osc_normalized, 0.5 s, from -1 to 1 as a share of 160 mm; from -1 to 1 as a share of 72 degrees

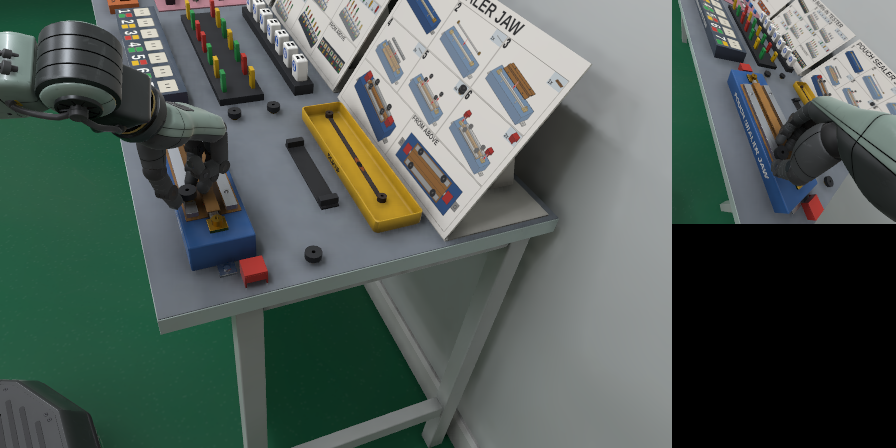R 527 -104 876, 1 0 -100, 87 49 0, 26, tips 19 34 148, 30 79 150, 8 79 150, -13 48 80. Base. Camera 375 -690 1361, 42 60 -68, 86 -51 7

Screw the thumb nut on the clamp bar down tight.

[0.006, -0.010, -0.001, 0.000, 0.000, 0.651, 0.57, 0.000, 0.000, 0.000, 0.000, -0.007, 0.000, 0.000, -0.011, 0.000, 0.000, 0.000, 0.000, 0.000, 0.000, 0.000]
